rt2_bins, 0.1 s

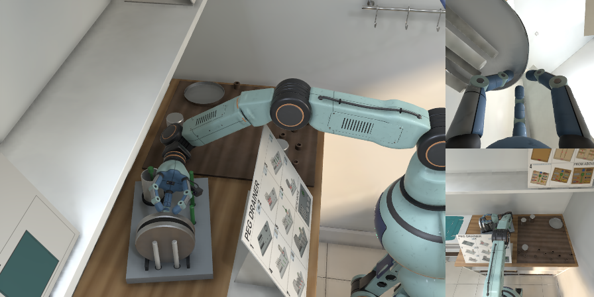R 637 224 176, -12 99 -9, -26 5 97, 26, tips 0 -21 147, 18 10 147, -19 10 147. Base. Camera 328 1128 1148, 14 -76 -64, -99 -17 -2

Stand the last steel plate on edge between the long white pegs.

0 129 122 128 128 128 128 209 128 128 128 128 128 128 128 128 128 128 128 128
